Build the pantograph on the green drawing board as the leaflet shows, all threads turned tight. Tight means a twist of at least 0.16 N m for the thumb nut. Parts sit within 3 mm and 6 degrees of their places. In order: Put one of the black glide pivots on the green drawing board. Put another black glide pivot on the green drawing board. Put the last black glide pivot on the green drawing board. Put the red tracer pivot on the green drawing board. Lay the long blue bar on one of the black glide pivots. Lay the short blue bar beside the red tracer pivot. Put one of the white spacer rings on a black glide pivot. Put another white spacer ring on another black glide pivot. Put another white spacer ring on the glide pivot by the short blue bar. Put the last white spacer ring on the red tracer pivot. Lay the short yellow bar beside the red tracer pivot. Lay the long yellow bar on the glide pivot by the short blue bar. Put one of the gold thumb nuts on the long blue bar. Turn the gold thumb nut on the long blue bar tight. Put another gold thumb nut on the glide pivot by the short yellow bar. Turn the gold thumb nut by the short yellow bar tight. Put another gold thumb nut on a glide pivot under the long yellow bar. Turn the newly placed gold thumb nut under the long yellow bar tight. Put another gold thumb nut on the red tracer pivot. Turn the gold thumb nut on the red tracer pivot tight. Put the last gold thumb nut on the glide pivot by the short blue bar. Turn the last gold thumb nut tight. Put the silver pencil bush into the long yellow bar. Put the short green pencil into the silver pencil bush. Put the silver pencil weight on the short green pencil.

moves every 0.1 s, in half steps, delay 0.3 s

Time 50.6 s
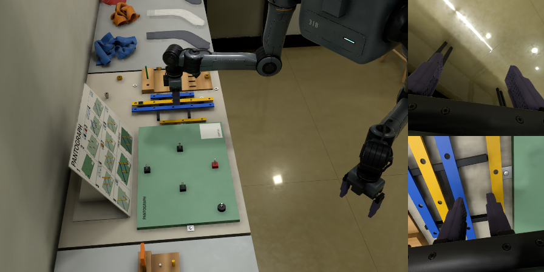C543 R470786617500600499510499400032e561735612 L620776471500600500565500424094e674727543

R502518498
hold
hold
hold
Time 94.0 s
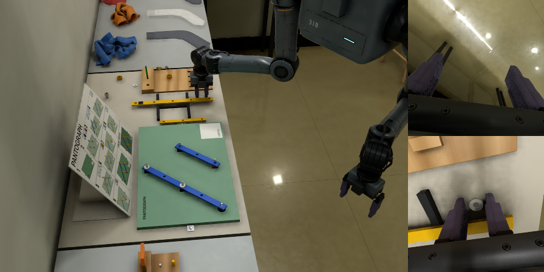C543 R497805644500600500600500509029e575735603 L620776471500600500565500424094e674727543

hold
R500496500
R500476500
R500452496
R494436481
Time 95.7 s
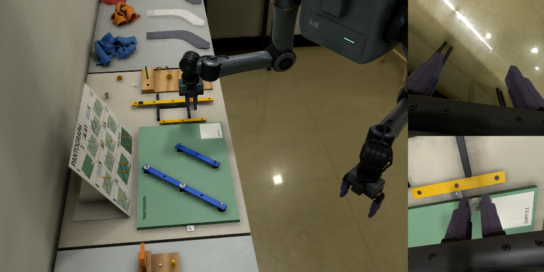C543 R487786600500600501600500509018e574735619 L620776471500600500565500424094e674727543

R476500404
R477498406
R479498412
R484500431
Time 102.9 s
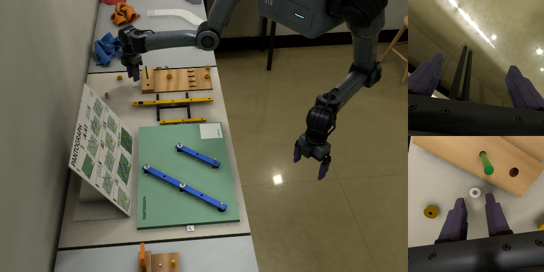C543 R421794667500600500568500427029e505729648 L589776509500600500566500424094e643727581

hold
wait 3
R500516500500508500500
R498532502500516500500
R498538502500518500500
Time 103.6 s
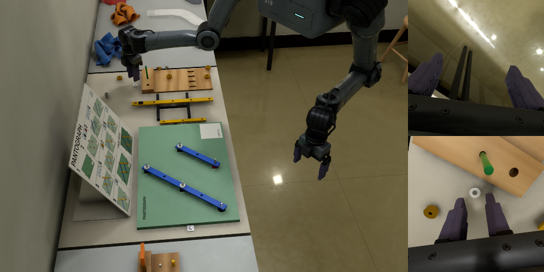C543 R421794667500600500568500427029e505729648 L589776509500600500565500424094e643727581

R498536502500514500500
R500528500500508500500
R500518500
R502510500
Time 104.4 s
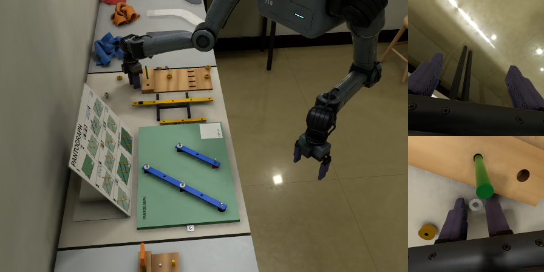C543 R420805668500600500558500419029e501728644 L589776509500600500565500424094e643727581

hold
hold
hold
R500500500500500500470
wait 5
R500486500
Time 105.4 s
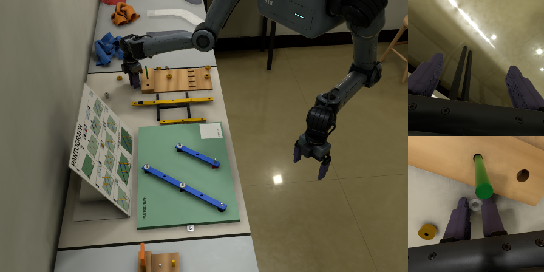C543 R420805668500600500558500419019e501728644 L589776509500600500565500424094e643727581

R500460500
R509436491500498500500
R522424469500494500500
R539436443500490498500
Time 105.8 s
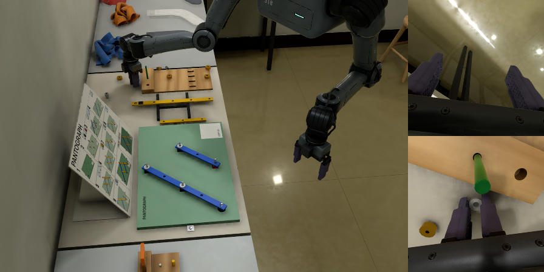C543 R420802667500600500558500419018e502728644 L589776509500600500565500424094e643727581

R553460423498488498500
R562480412498486498500
R563492408500484498500
R563500408500484498500e544508513
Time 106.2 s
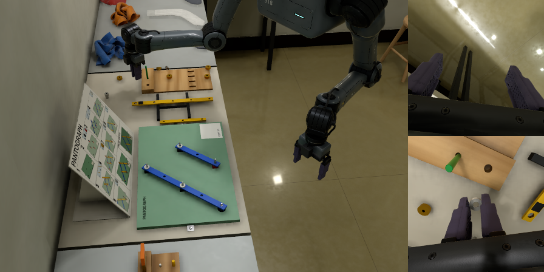C543 R426787659499600501563501422018e510731651 L589776509500600500565500424094e643727581

R563502408498484500500e538506512
R564502410498484500500e533504510
R564502410500484498500e527502511
R562500410500484498500e519500510
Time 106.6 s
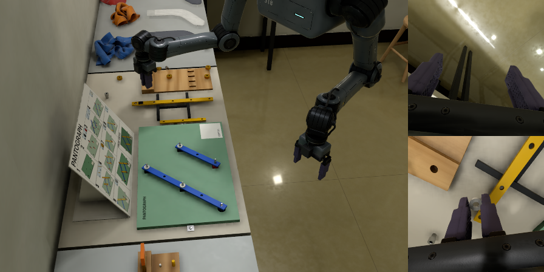C543 R440786639500600501571501430018e522734655 L589776509500600500565500424094e643727581

R560500410498484500500e513500506
R560500410498484500500e506500503
R563500408500484498500
R562500410500484498500
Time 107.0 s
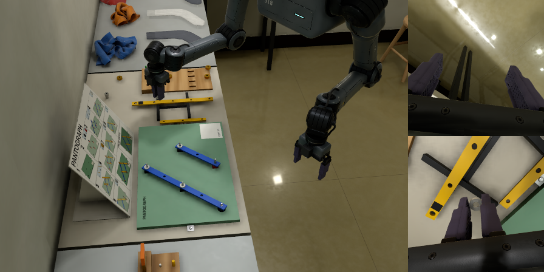C543 R455786618500600501580501439018e528734658 L589776509500600500565500424094e643727581

R560500410500484500500
R562500410498484500500
R562500410498484498500
R561498408500484498500
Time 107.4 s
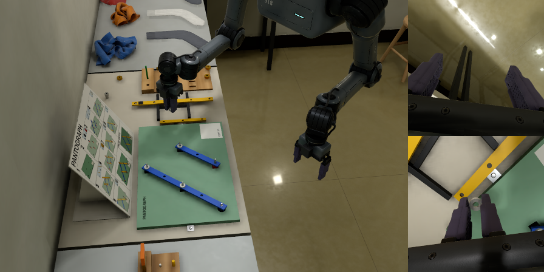C543 R468786598500600501587501450018e528734658 L589776509500600500565500424094e643727581

R560498410500484500500
R560500412498484500500
R562500410498484500500
R564500410500484500500
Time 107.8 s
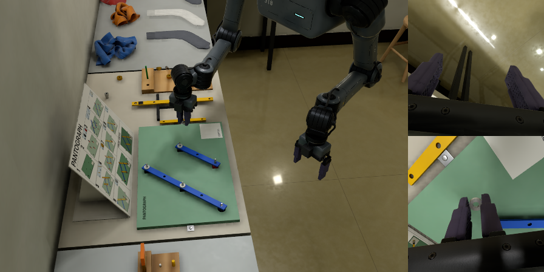C543 R482786578500600501592500461018e525734652 L589776509500600500566500424094e643727581

R562500410500484498500
R560500412498484498500
R560498412498484500500
R553498423500486500500
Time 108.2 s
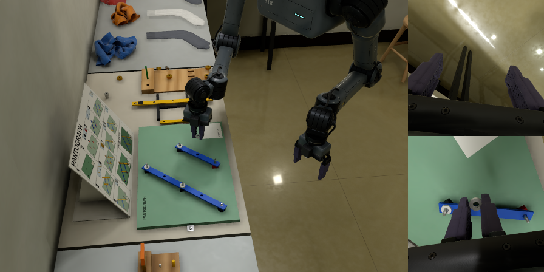C543 R496786558499600501596501473018e524734640 L589776509500600500565500424094e643727581

R539498443500490500500
R524500465498494500500e510490465
hold
R502500498
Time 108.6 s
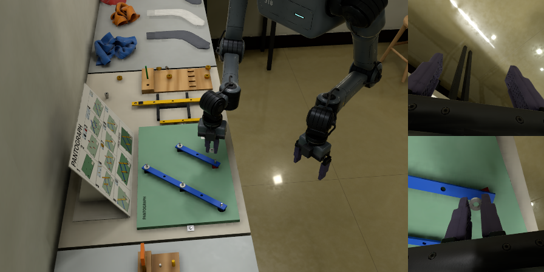C543 R509786540500600501599500484018e527732625 L589776509500600500566500424094e643727581

hold
hold
hold
R500500500
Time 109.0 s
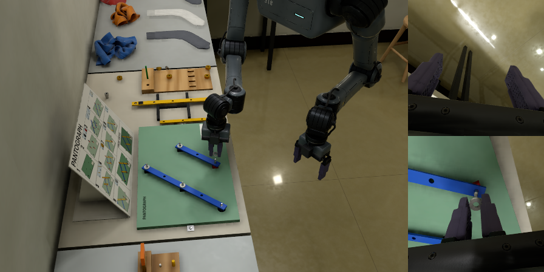C543 R511786537500600500599500485018e528731621 L589776509500600500565500424094e643727581

Re503502506
hold
Re505504511
R500502500
R500516500e511504509
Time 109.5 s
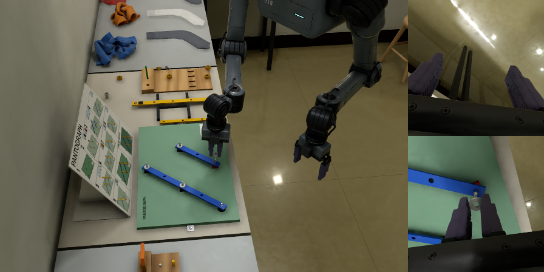C543 R511786537500600500599500485018e528731621 L589776509500600500565500424094e643727581

R500530500500498498500
R500530500
R500522500500500500500
R500516500
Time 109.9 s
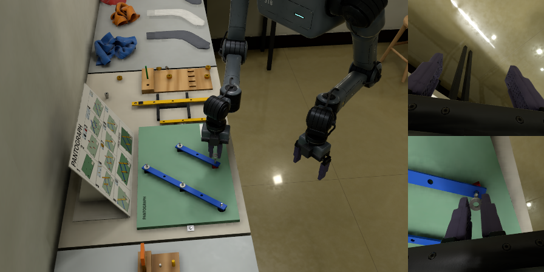C543 R511788537500600500599500486018e530732623 L589776509500600500566500424094e643726581

R500514500
R500514500
R500514500
R500514500
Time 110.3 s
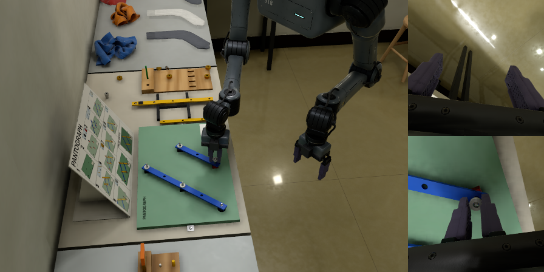C543 R511793537500600500599500486018e532732622 L589776509500600500565500424094e643727581

R500514500
hold
R500502500
hold
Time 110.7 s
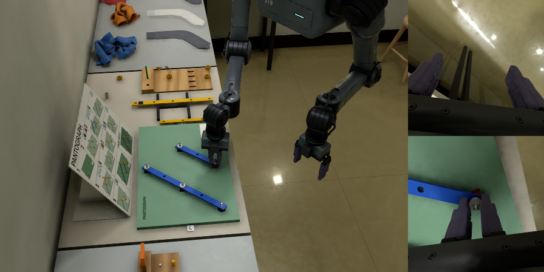C543 R511796537500600500599500486018e533731622 L589776509500600500565500424094e643727581

hold
R500502500500500500517
hold
hold
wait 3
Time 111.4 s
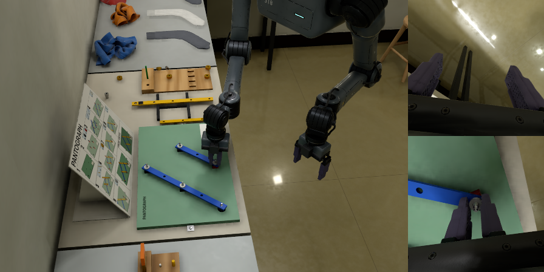C543 R511797537500600500599500486019e533731622 L589776509500600500565500424094e643727581

R500486502
R500462502
R488448518500510500500
R471446544500526500500
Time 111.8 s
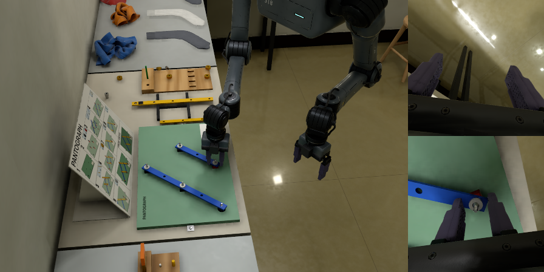C543 R511797537500600500599500486035e533731622 L589776509500600500565500424094e643727581

R456460570502538500500
R448482583502546500500
R442496588500550500500
R442500590500550500500
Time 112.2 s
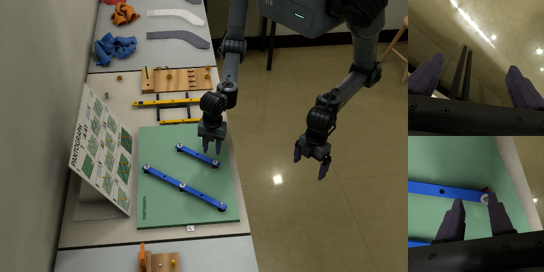C543 R506786543500600500596500473035e529733627 L589776509500600500565500424094e643727581

R443500592500552500500
R443502592502552500500
R442502590502550500500
R442500588500550500500
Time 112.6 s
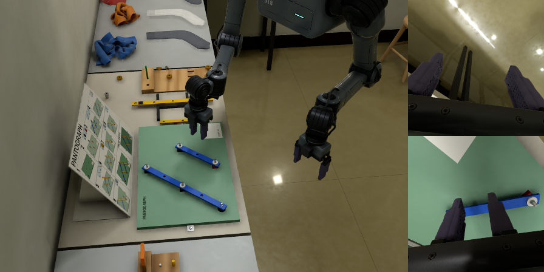C543 R494784563500600500579500439035e526734642 L589776509500600500565500424094e643727581

R444502587500550500500
R444508589502550502500
R444518585502548502500
R449534577500544500500
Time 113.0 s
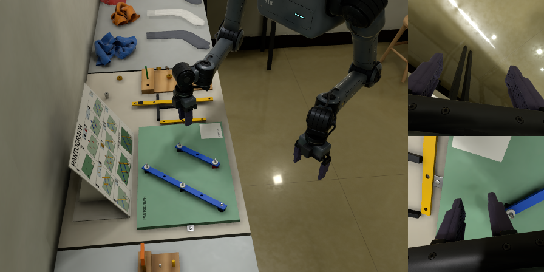C543 R481784583501600499549499413035e527734654 L589776509500600500565500424094e643727581

R463546557500534500500
R482548530502518500500
R493538511502508502500
R498518502500502502500
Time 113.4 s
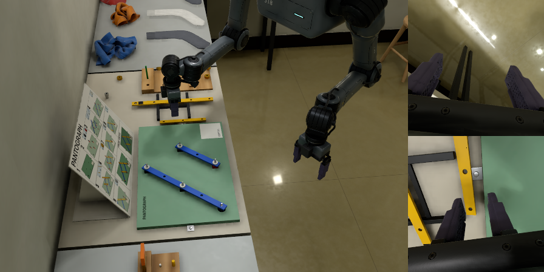C543 R469790601501600499516499401035e532735657 L589776509500600500566500424094e643727581

hold
hold
hold
hold
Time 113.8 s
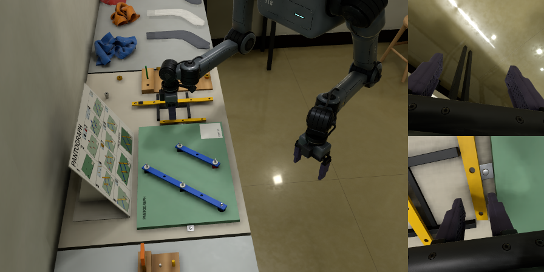C543 R468796604500600500510500400035e537735651 L589776509500600500565500424094e643727581

hold
R498522500
R498542500
R502540498
R502528500
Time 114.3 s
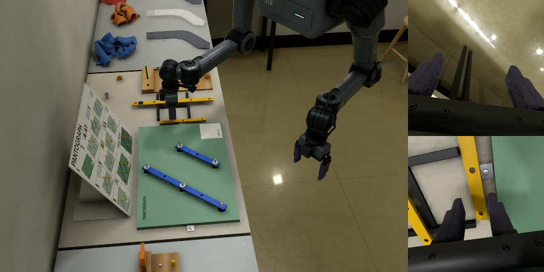C543 R467797604500600500510500401035e537735651 L589776509500600500565500424094e643727581

R498514502
R498504500
hold
hold
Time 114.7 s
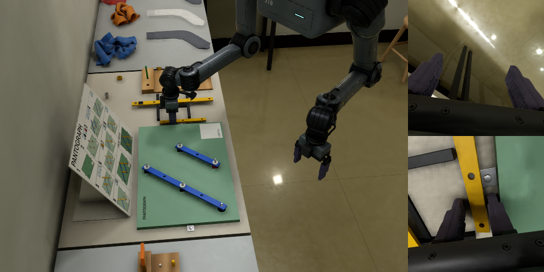C543 R468804604500600500510500400035e542735643 L589776509500600500565500424094e643727581

R500500500500500500464
hold
hold
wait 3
R500496500
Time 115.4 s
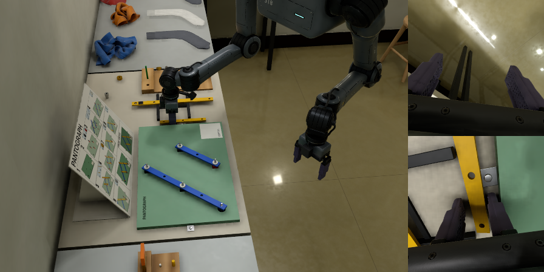C543 R467805604500600500510500401035e542735643 L589776509500600500565500424094e643727581

R500474500
R500448500500496500500
R502432496500480500500e453500562
R507432489500462498500e449496561
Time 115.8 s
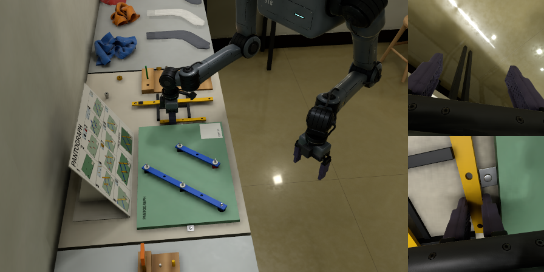C543 R467804604500600500510500401021e542735643 L589776509500600500565500424094e643727581

R510448483500452498500e467496542
R512468480500446500500e486496520
R511484478500444500500e498498504
R510492479500444500500e506500497
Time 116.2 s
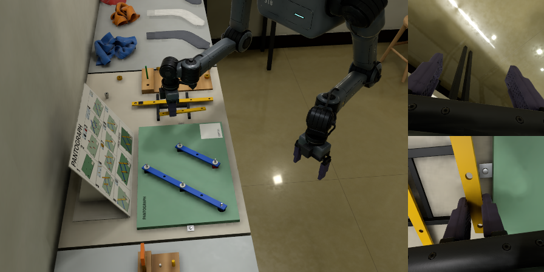C543 R468791603500600500525500403021e533735655 L589776509500600500565500424094e643727581

R510496479500446500500
R510498479500446500500
R510500479500444500500
R510500479500444500500
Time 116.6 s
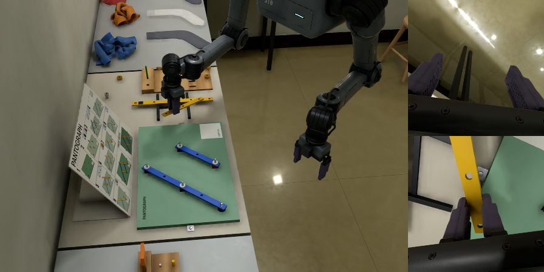C543 R470786598500600500563500422021e532734658 L589776509500600500565500424094e643726581

R511500478500446500500
R511500478500446500500
R511500478500446500500
R511500476500446500500
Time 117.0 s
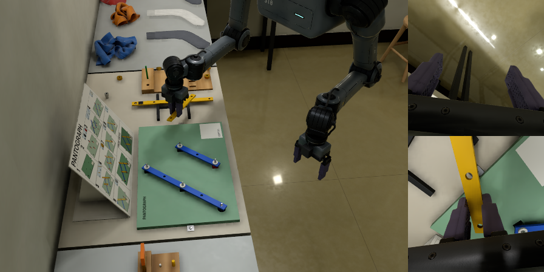C543 R473786593500600500590500456021e533735656 L589776509500600500565500424094e643726581

R511500476500444498500
R511500476498444498500
R513500474498446500500
R513500474500446500500
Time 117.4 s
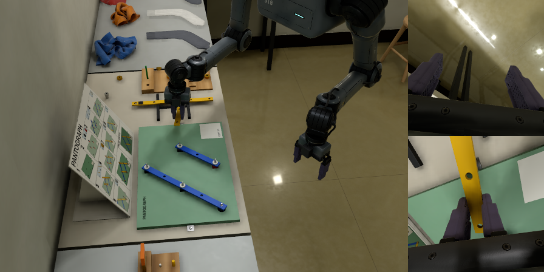C543 R475786588500600501600500497021e535735655 L589776509500600500565500424094e643726581

R513500474500444500500
R513500472500446500500
R515500472500446500500
R513498472500444500500
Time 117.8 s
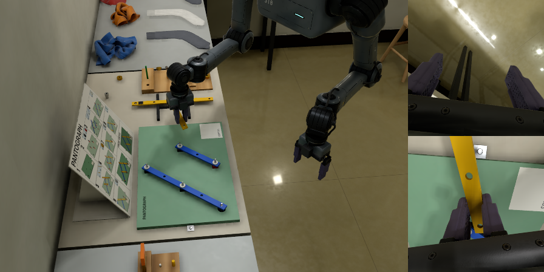C543 R478786583500600500592500540021e536735652 L589776509500600500565500424094e643726581

R514500470500444500500
R516500468498446500500
R516500466498446500500
R516500466500446500500
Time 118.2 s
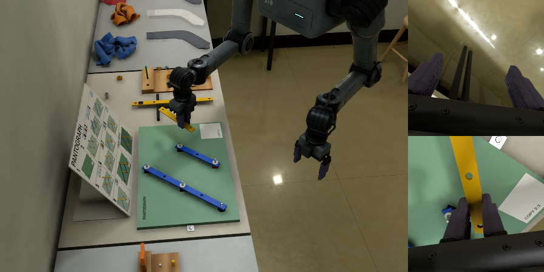C543 R481786577500600500566500575021e536735648 L589776509500600500565500424094e643726581

R516500466500446500500
R518498464500444500500
R521500459500444500500
R523500455500446500500
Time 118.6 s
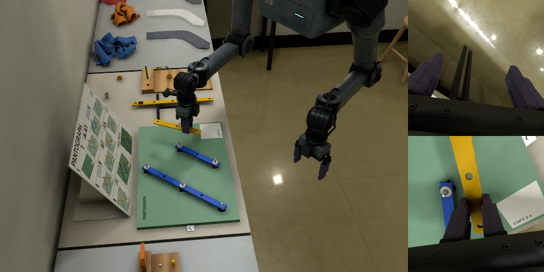C543 R485786569500600500529500596021e535735644 L589776509500600500565500424094e643726581

R522500453500446500500
R526498448498444500500
R529498440498444498500
R534500431500448498500
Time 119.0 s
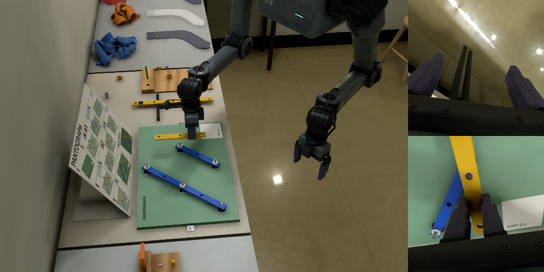C543 R489786560500600500486500599021e534735638 L589776509500600500565500424094e643726581

R540500417500454500500
R542500412500462500500
R536506429500476500500
R524510453498490500500
